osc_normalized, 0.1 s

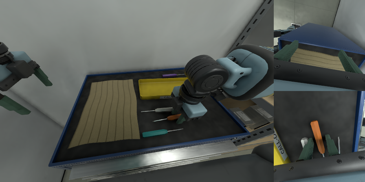R 356 -197 15, -1 0 -100, -100 -5 1, 33. L 433 288 131, 1 0 -100, 100 -2 1, 110. Base. Camera 193 -11 354, 69 -9 -72, -13 -99 0

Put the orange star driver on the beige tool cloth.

[0.000, 0.000, -0.017, 0.000, 0.000, 0.000, 0.40, 0.000, 0.000, 0.000, 0.000, 0.000, 0.000, -1.00, 0.000, 0.000, 0.000]
